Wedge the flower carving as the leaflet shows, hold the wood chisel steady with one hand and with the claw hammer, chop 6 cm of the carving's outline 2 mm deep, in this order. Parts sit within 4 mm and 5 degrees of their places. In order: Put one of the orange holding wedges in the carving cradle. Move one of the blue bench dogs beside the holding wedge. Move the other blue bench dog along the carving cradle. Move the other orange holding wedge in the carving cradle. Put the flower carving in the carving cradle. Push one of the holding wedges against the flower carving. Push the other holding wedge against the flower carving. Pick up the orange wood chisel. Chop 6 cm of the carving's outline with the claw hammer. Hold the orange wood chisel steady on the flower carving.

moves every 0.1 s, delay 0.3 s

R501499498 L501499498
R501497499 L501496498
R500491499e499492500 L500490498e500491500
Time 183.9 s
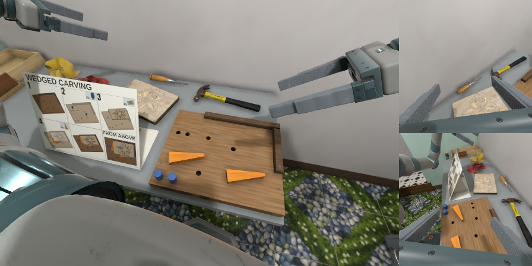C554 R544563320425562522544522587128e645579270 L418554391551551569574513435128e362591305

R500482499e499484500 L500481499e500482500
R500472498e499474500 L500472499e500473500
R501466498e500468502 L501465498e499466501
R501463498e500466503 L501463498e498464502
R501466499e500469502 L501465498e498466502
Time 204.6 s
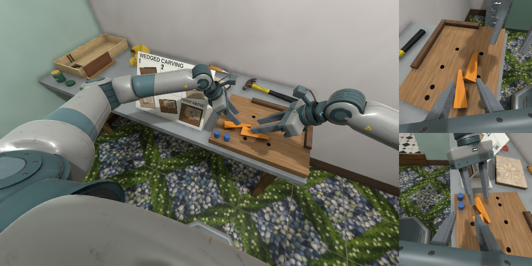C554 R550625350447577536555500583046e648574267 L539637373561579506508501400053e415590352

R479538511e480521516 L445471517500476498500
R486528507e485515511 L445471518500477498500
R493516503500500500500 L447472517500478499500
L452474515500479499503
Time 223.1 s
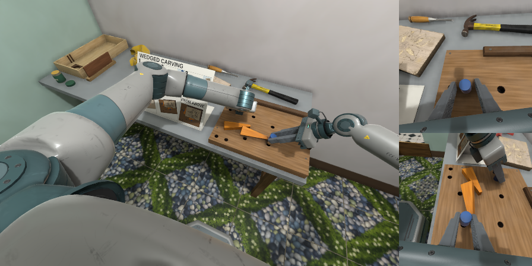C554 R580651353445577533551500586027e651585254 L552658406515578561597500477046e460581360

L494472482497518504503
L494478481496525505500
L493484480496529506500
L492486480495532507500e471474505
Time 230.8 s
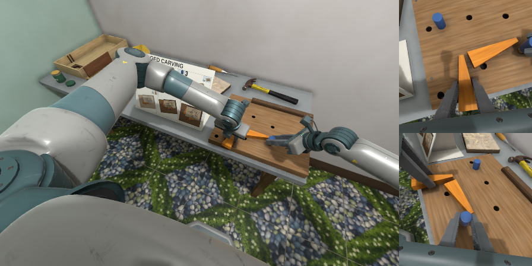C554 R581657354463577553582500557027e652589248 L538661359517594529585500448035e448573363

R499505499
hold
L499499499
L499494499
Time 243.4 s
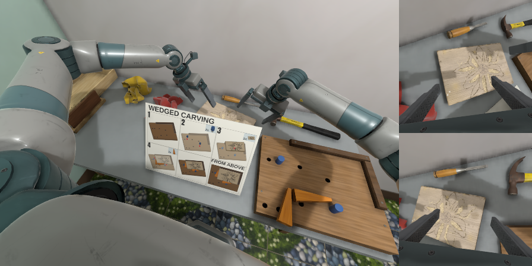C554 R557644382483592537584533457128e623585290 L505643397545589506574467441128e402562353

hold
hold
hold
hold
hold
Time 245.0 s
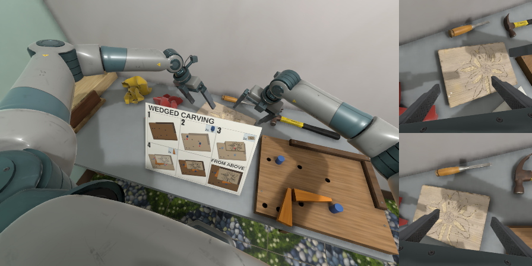C554 R556645383483592536584533457128e621586291 L505646398545589506574467441128e402563353

R499540499 L503539498e512518502
R498535501 L504534497
R496527501 L504526496
R493515503 L507515494
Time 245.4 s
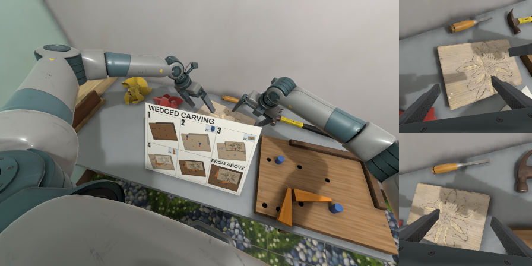C554 R556656383483592536584533457128e619591290 L505656398545589506574467441128e405568353

R491507504 L509507492
R490502505 L511502492
R491499506 L511499492
R492499504 L509499494
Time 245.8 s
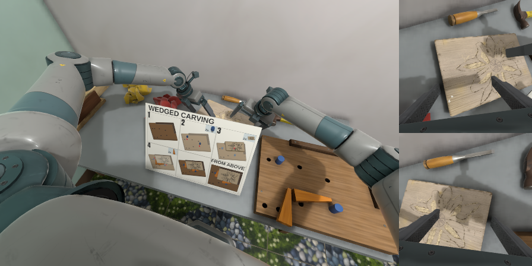C554 R554663384483592536584533457128e616595290 L507663396545589506574467441128e407572354

R491498504 L510498493
hold
hold
hold
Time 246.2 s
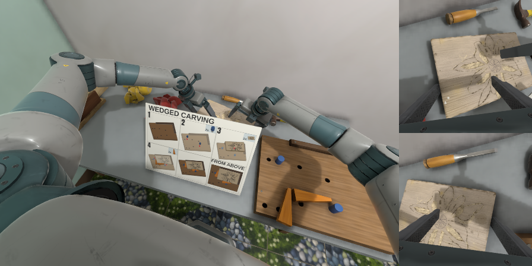C554 R553664385485592536584531456128e614595292 L508664396543590508575469442128e408571354

hold
R491492502 L509493493
R491487502 L509487493
R491476502 L509477494
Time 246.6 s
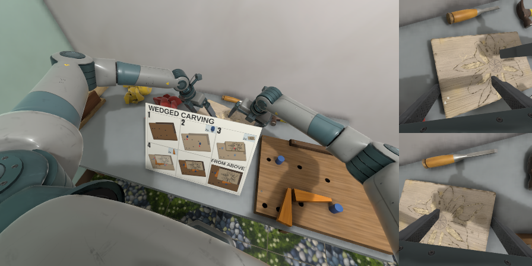C554 R553664385486593535585530456128e613594293 L508664396542590509576470442128e408571354

R491467501 L509467494
R491459501 L510460494
R492456501e506480505 L510457493
R495457500502499504500 L514458492
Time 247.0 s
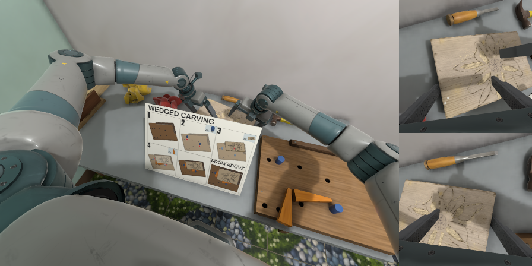C554 R553660385486593535585530456128e614592293 L508660395542590508576470442128e407569354

R502461498 L521462490499502497500
R518470494502498504500 L537471485499501497500e520491509
R535479490502497504500 L553480479499500496500e533495513
R549488486502496504500 L566488474499500496500
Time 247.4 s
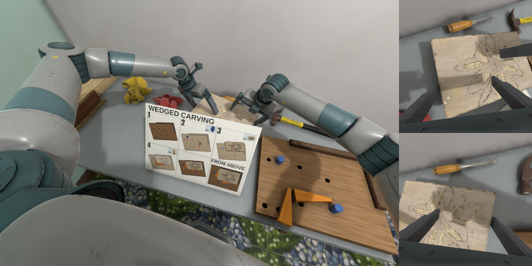C554 R554648385486592535585530456128e617586294 L509648395542591508576470443128e406564355

R555492485502496504500 L573491472500500496500
R558493484502496504500 L575493472500500496500
R558494484502496504500 L576494471500499496500
R558494483502496504500 L576494471499499496500e564505511
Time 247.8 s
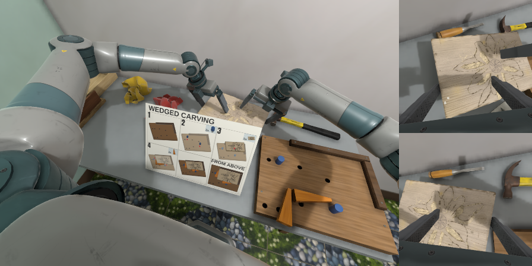C554 R569644381484592535586530459128e628583287 L524644390541591510578470445128e417562359

R558495483501496503500 L576494471499499496500
R558494483501496503500 L576494471499499496500
R558494483501496503500 L576494471500499496500
R557494483502496503500 L575494470500499496500
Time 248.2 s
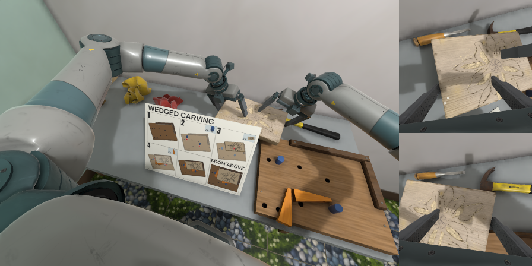C554 R593643376483592534588530463128e638581276 L547644383541591511580470448128e435562363

R555495481502496504500 L573494468500499496500e566507495
R551495477502496504500 L569494464500499496500e562505493
R546496473501496503500 L564494459499499496500
R540496467501496503500 L558495453500499496500
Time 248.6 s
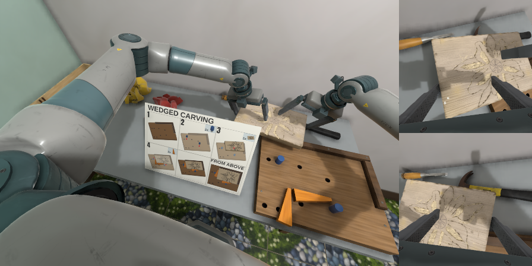C554 R611643371482592534589530466128e646580265 L565643377540591513582471451128e455564364

R535496461501495503500 L553495447500498496500
R528496454501495503500 L546495440500498496500
R523497448501495503500e519495452 L541495434499498495500
R518497444501495504500 L537496430499498495500
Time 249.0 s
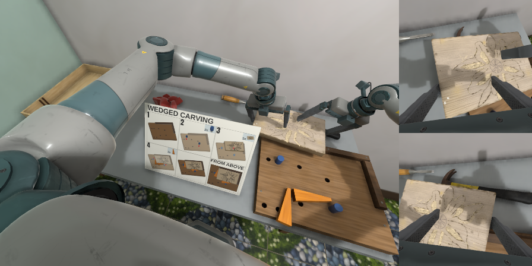C554 R628643361480592533590530469128e652578254 L582643365539591515584471454128e472565361

R516497442501495504500 L534496428499498495500e544508482
R514497441501494504500 L533496427499498496500
R514498441501494504500 L533496427500498496500
R513497442501494504500 L532496429500498496500
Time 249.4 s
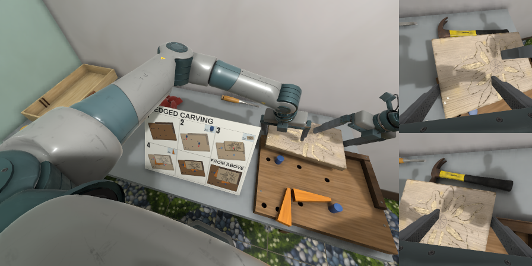C554 R640643342479592532592530474128e659576238 L593644344539591517587471459128e485567357

R511498445500495504500 L530496432500498496500
R506498455500496504500 L526496444499499495500
R501498468500497504500 L521495458499500495500
R495497482 L515495475
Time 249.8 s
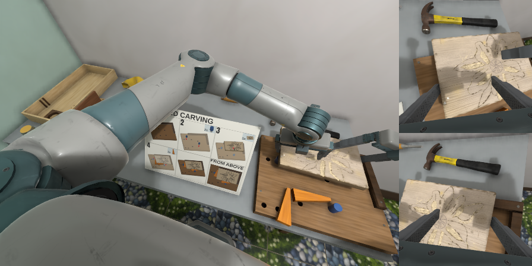C554 R647644324477592531593530479128e663573220 L601644323537591520589472464128e499569350

hold
hold
hold
hold
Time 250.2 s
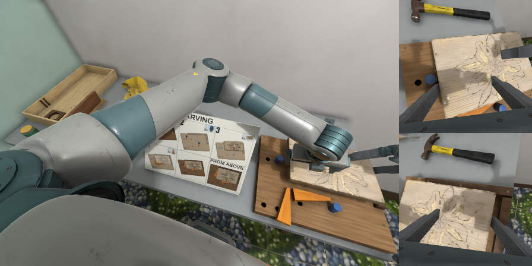C554 R650644318477592530593530481128e663571213 L604644316537591520589471465128e506571346

R487502502 L507500497
R487506503501498504500 L506505497
R486513504 L506511498500502496500e498509499
R487516504 L506514499
R487517503 L507514498
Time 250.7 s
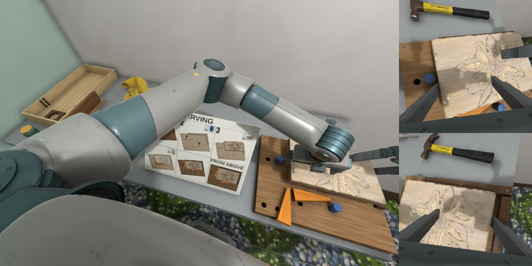C554 R650645318477592530594530481128e663572213 L604645316537591520589471465128e506572346

R488516502 L507513497500502495500
R487515502 L507513497
R487514502 L507512498
R488512503 L507509499
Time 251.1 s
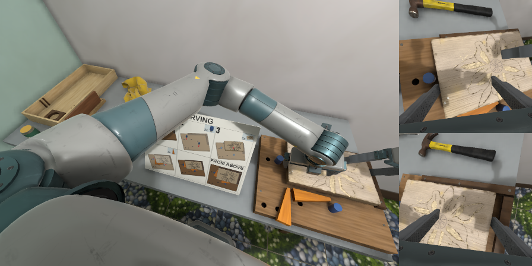C554 R650650318477592530594530482128e663574213 L604650316537591520589471466128e506575345

R488509505 L508505501
R489505505 L508501501
R489501506 L508499502
R490499504 L506499502
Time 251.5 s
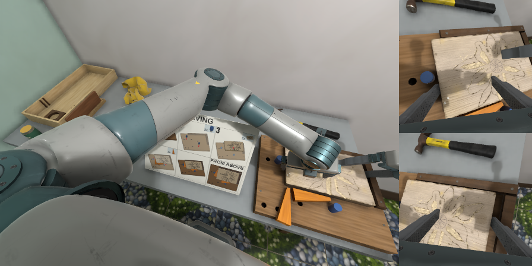C554 R650655319477592530594530482128e662576214 L604656316537591520589471466128e506578344

R492499503 L505499502
R496499502 L503498502
R500497501 L502498501
R503491500 L501498501
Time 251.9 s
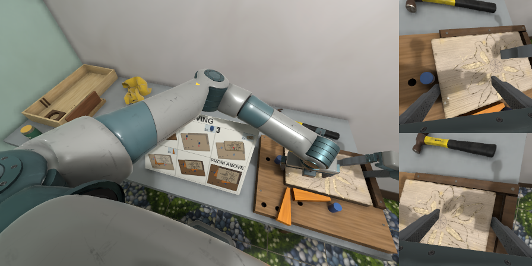C554 R651656320477592530594530481128e663576216 L604656318537591520589471466128e506578345

R505483499
R506472498 L501499500
R507465497501498500500 L502499499
R508463500504495496500 L505499498
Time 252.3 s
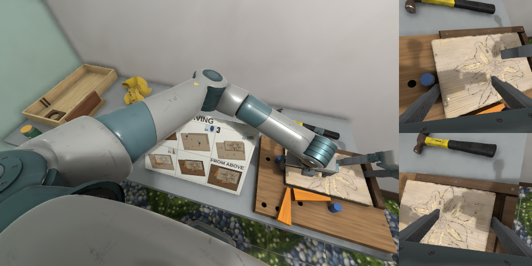C554 R651655320474592530593532482128e663576216 L604656318539590520588469465128e505578345

R509463503507491492500 L507499497
R511465507510487489500 L510499496
R513466508512485487500 L512499495
R513466509514483486500 L512498495
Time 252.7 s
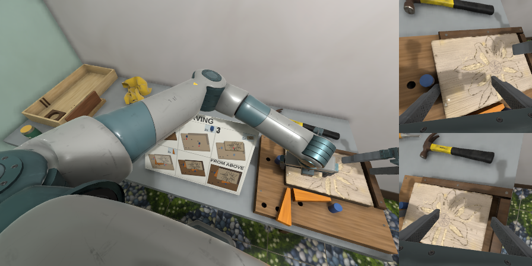C554 R654643320475591532594530487128e664572213 L605656318540590520588468465128e505579345

R514467509514483486500 L511498496e509498494
R513467509514484486500 L508498496
R512468509513485487500 L506498497
R509474507510488489500
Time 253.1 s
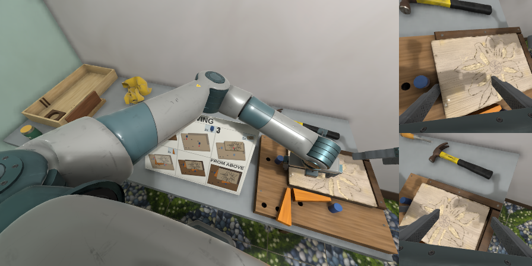C554 R658634322481590540598519505128e664569209 L608656317540590520588468464128e508579343

R507480505508491492500
hold
R501494501502497498500
hold
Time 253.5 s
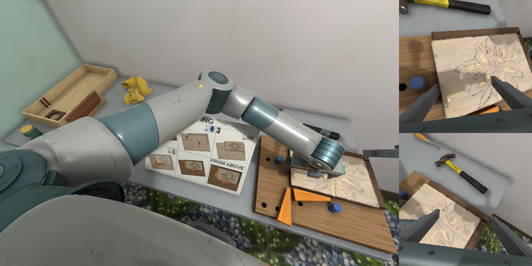C554 R662625325486586550597502523128e665566206 L610656316539590520588469465128e509578342

R499498500
hold
hold
hold
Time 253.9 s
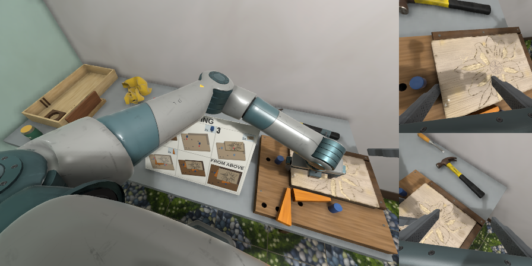C554 R663623326486585551597500526128e665566206 L609656317539590520588469465128e510578342

hold
R498499499
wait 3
L501495498
L498491499
L495479497
L492467495500501498494
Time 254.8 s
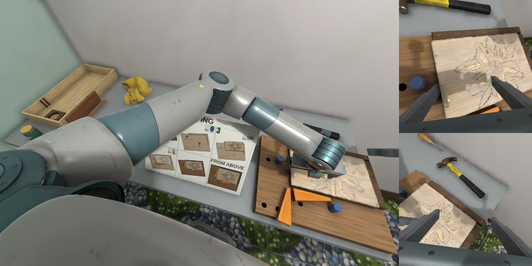C554 R663623326486585551597500526128e665566206 L609656317539590520588469465128e509578342

L489460490501503499500
L485461484502507500478
L479472474505513500500e496479508
R498499500 L474485465508520500479e497483506
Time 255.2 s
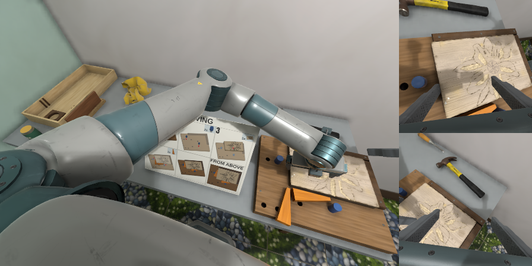C554 R662624326486585551597501526128e664566206 L608650316541589519588468464122e507574345

L468497457510525500500e498488504
Re500499502 L466503453511528501480
L464505451511530501500
L464506450511530501480
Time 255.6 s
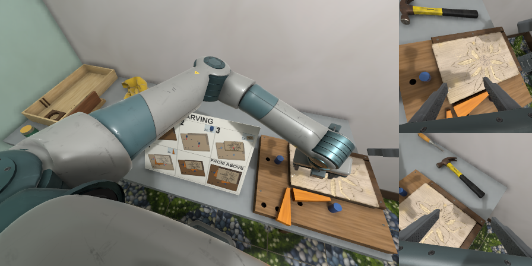C554 R662624326486585551597500526128e664566206 L601641306545588518579471446083e506568347

L464506450512530501500e508495496
L464507450512530501480e512492494
L464506450512530501500e515493491
L463507450511530501485e517491489
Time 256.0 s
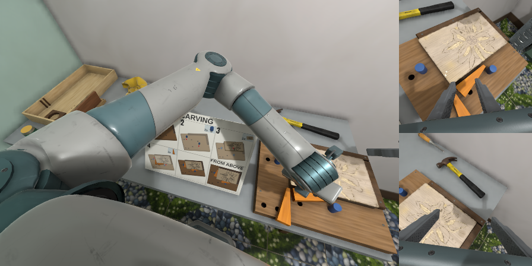C554 R662624326486585551597500526128e664566206 L591644292549586514561479423043e507567347

L464508452511529501500e518494488
L466510455510527501494
L473517464508521501500e512515488
L481524474506515500500e503532491
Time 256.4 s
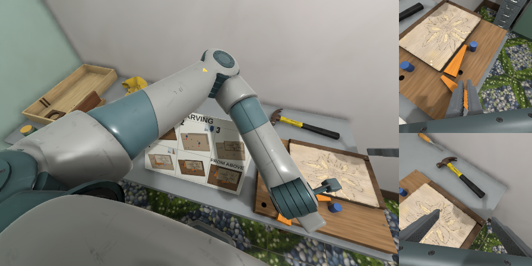C554 R662623326486585551597500526128e664566206 L581645276552585509532491406006e512564343

L489531486e495540495
L493534493501504500500e488544498
L497529498e486539499
L498521499e486532500
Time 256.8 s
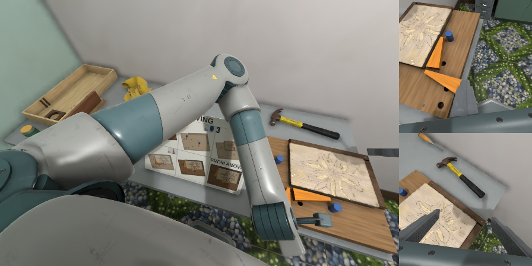C554 R662623326486585551597500526128e664566207 L573652265553585505509500400000e515571340

Le490520500
L499505499
hold
hold
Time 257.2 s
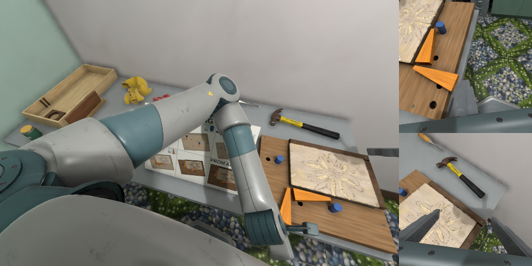C554 R662623326486585551597500526128e665566206 L572660264553585504508500400000e511582339

hold
L498499500
L499499501
L500499503
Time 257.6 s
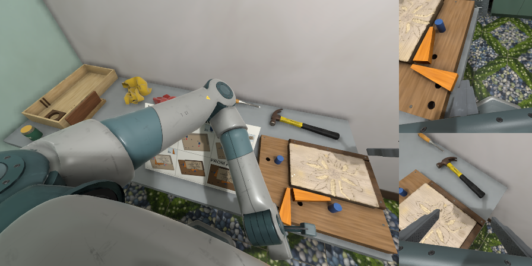C554 R662624326486585551597500526128e664566206 L572661264553585504508500400000e510583339

L502499508
L504499513
L506499520
L508499526e488486514
L509499532
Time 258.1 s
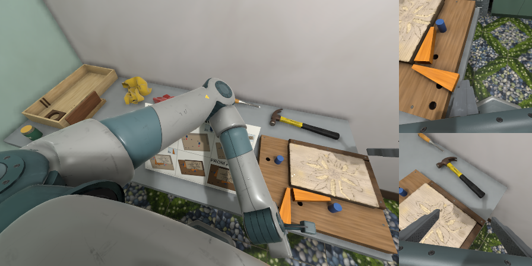C554 R662624326486585551597500526128e664566206 L573661267553585504508500400000e509583341

L509499536
L509499537
L509499539e482482516
L510499539e484480515
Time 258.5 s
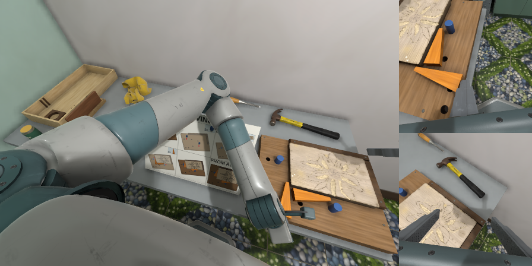C554 R662623326486585551597500526128e664566206 L576661275553585504508500400000e505578345

L509499539
L510499538
L509499538e486483511
L509498536
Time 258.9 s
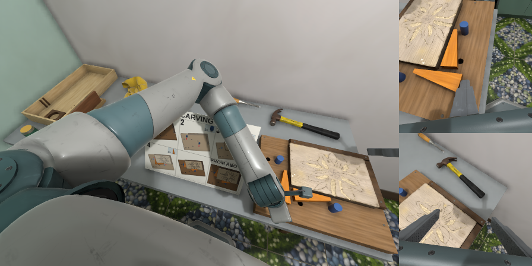C554 R662623326486585551597500526128e665566206 L579661288553585504508500400000e499573350

L508499534
L508498530
L507499527
L506499522
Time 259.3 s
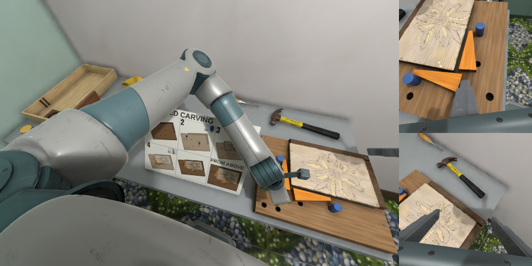C554 R662623326486585551597500526128e665566206 L582661299553585504508500400000e494568354

L505499518e498492502
L505499515e501490501
L504499513e502492500
L504499511e500494501
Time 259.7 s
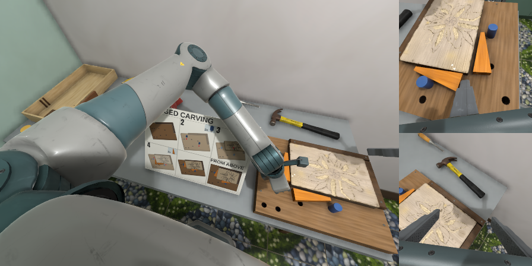C554 R662623326486585551597500526128e665566206 L584661308553585504508500400000e492566355

L503499510
L502499508
L501499505
L499499499501500500500
